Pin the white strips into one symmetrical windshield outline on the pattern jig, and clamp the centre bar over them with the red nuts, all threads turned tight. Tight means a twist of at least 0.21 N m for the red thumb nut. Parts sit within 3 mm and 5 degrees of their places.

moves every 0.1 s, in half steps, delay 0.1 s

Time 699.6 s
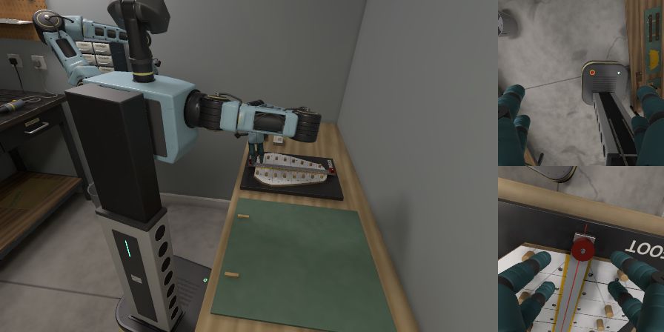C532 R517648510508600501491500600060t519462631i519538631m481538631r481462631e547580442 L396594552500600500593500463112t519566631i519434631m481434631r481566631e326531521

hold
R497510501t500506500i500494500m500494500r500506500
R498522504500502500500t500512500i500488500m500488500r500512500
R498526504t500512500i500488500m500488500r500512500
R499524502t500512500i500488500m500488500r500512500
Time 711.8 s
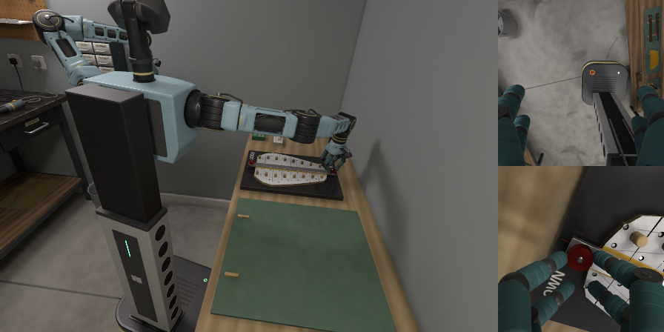C532 R600653502497600508405500468024t518479632i519519632m481514631r481485631e547582446 L396594552500600500593500463112t519566631i519434631m481434631r481566631e326531521

Rm500477486
Rt500525489i500467482m500482489r500518489
R496498500t500524490m500483490
hold
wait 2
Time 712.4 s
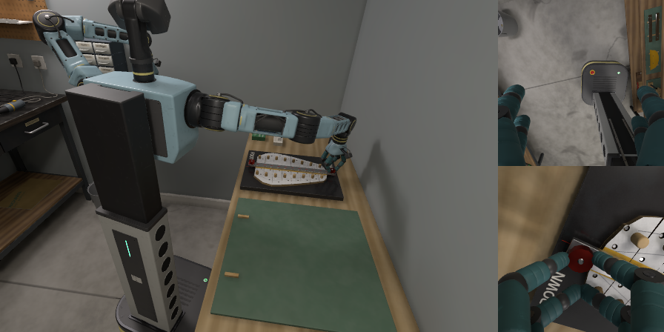C532 R600653502497600508405500468021t518481630i519518631m481505625r481494626e547582446 L396594552500600500593500463112t519566631i519434631m481434631r481566631e326531522

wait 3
R497498501501512498500
R499498502501522498500
R499498502500528500500
R501498503500526500500
R498498504500518500500
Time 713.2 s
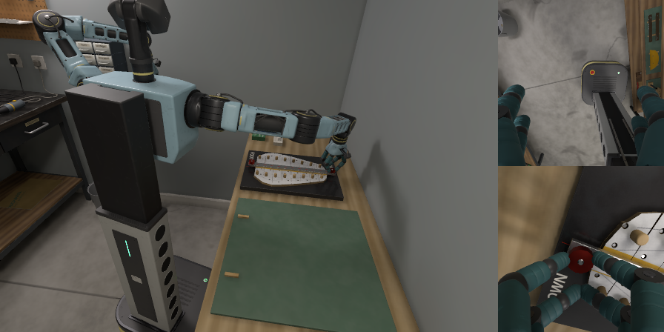C532 R601653502498600508402500478020t518482630i519518631m481505625r481494626e547582446 L396594552500600500593500463112t519566631i519434631m481434631r481566631e326531522

hold
hold
hold
R497498503502506501500
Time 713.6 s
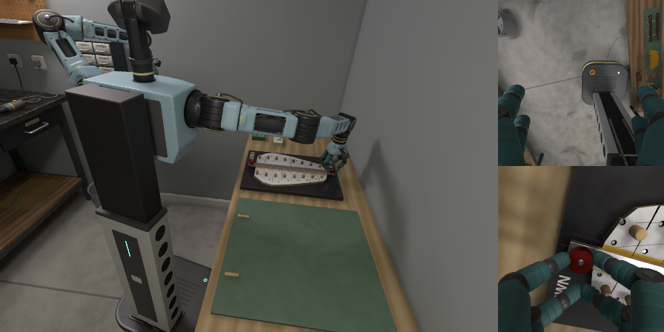C532 R601653502499600508401500484020t518482630i519518631m481505625r481494626e547582446 L396594552500600500593500463112t519566631i519434631m481434631r481566631e326531522

R498498504502510501500
R498498504500512500500
R498498504501512498500
hold
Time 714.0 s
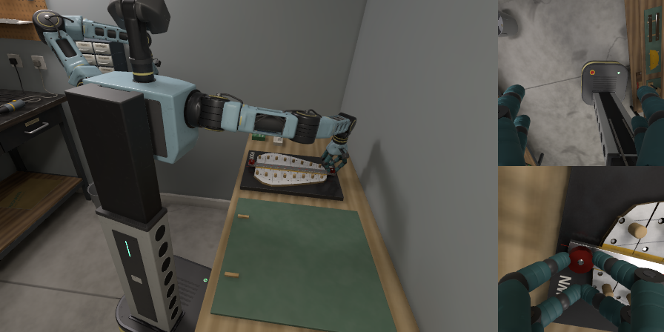C532 R601653502499600508401500489020t518482630i519518631m481505625r481494626e547583446 L396594552500600500593500463112t519566631i519434631m481434631r481566631e326531522

hold
hold
hold
R499498502500520500500
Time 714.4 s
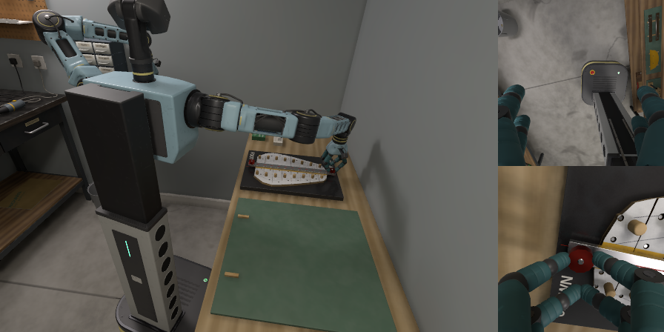C532 R601653502499600508400500491020t518482630i519518631m481505625r481494626e547582446 L396594552500600500593500463112t519566631i519434631m481434631r481566631e326531522

R504498502500538500500
R504498502500548500500
R504498500500546500500
R501498498501532498500
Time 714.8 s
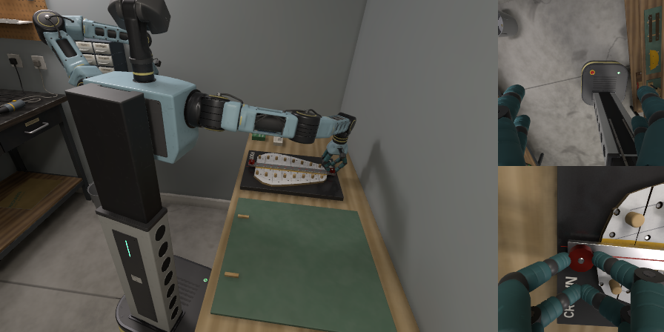C532 R602654502500600508400500507019t518483630i519518631m481505625r481494626e547583446 L396594552500600500593500463112t519566631i519434631m481434631r481566631e326531522

hold
hold
hold
Rt501522491i499467481
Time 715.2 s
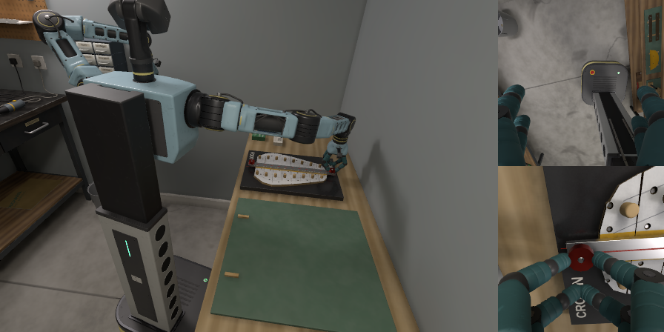C532 R603653502502600508402501520020t517482630i519518630m481505625r481494626e547582446 L396594552500600500593500463112t519566631i519434631m481434631r481566631e326531521

hold
Rt501511496i499482493m500491496r500509496
R498496499t500500499i500501500m500499500r500499500
Rt500498500i500502500m500502500r500498500
R498496499t500496500i500504500m500504500r500496500
Rt500490500i500510500m500515502r500487502
Rt501478500i500523499m500528504r500473504
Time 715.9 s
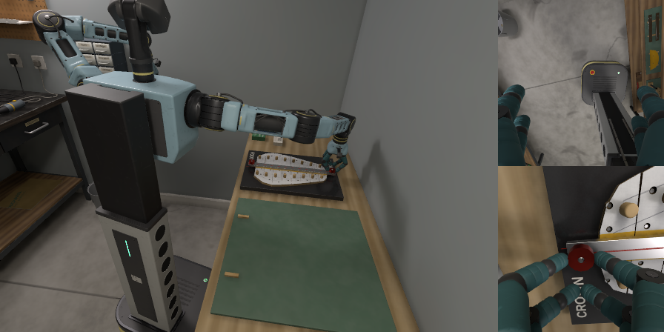C532 R603653502502600508402501521029t517477630i519523631m481510626r481489627e547582446 L396594552500600500593500463112t519566631i519434631m481434631r481566631e326531521

Rt501483500i500518500m500527504r500474504
Rt501489501i500512500m500521503r500480503
R496492498i500503500r500489501
R496484498m500506501
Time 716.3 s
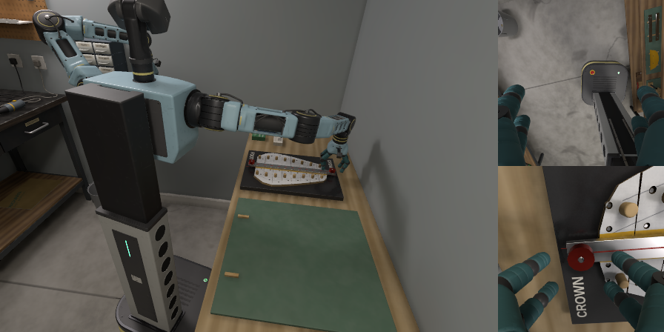C532 R603653502502600508402501521064t518460631i519540631m481536631r481464631e547582446 L396594552500600500593500463112t519566631i519434631m481434631r481566631e326531521

R496474498r500497500
R498464499m500502500r500498500
R493454497
R482448492
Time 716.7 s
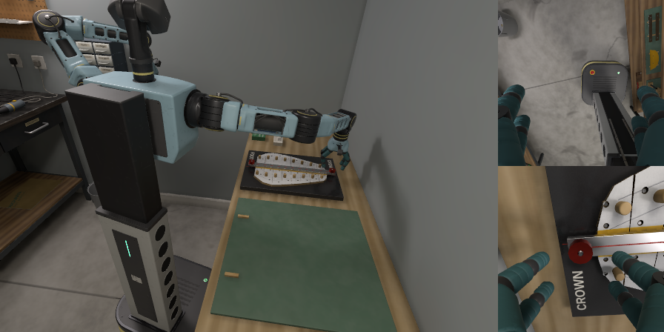C532 R602648502502600508402501521064t518460631i519540631m481539631r481461631e547581444 L396594552500600500593500463112t519566631i519434631m481434631r481566631e326531521

R465450485
R449458477
R431458469
R413444464499498502500
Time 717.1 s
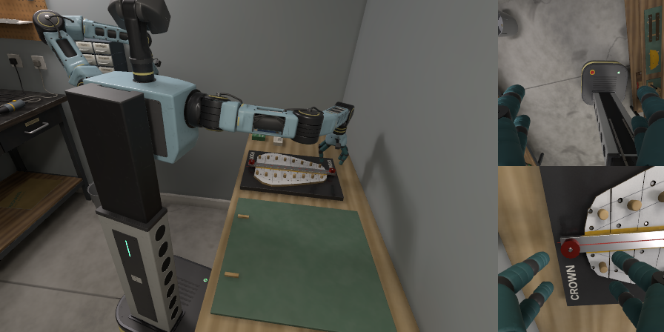C532 R597641500503600508402501521064t518460631i519540631m481540631r481461631e547578438 L396594552500600500593500463112t519566631i519434631m481434631r481566631e326531521

R402430459
R397422456
R399422457
R408430461
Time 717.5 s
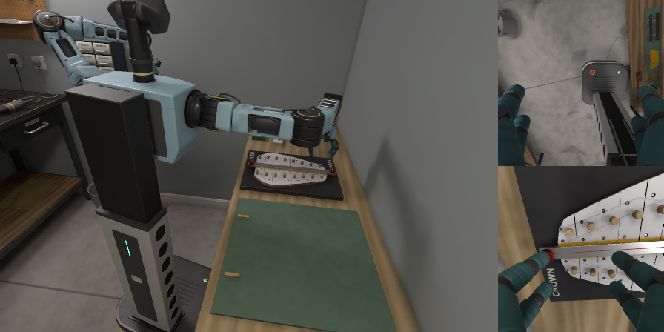C532 R579628492504600508402502520064t518460631i519540631m481540631r481461631e542572420 L396594552500600500593500463112t519566631i519434631m481434631r481566631e326531522

R426442469
R444458477
R463472486
hold
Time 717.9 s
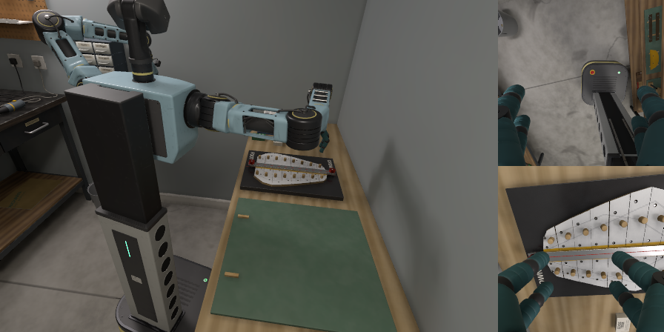C532 R569620488503600508402501520064t518460631i519540631m481540631r481461631e539569413 L396594552500600500593500463112t519566631i519434631m481434631r481566631e327531522

R491494496
hold
hold
hold
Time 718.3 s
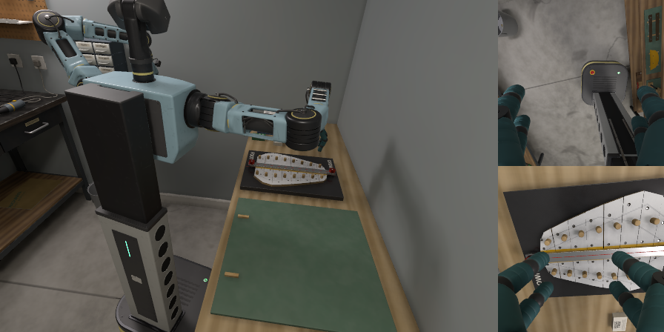C532 R568620488502600508402501520064t518460631i519540631m481540631r481461631e538569412 L396594552500600500593500463112t519566631i519434631m481434631r481566631e326531522

hold
hold
hold
hold
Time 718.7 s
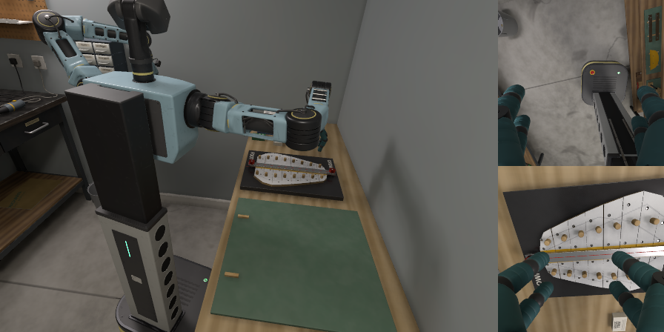C532 R568620488502600508402500520064t518460631i519540631m481540631r481461631e538569412 L396594552500600500593500463112t519566631i519434631m481434631r481566631e326531522

hold
hold
hold
hold
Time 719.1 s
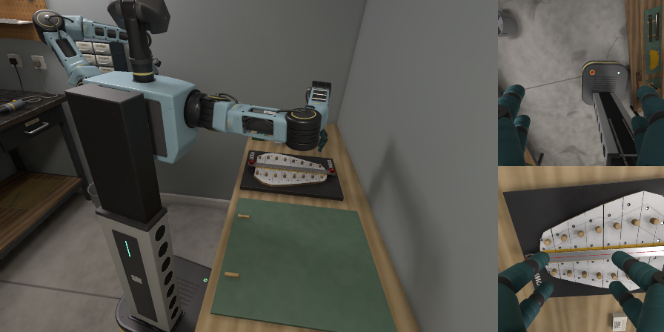C532 R568620488502600508402500520064t518460631i519540631m481540631r481461631e538569412 L396594552500600500593500463112t519566631i519434631m481434631r481566631e326531522

done
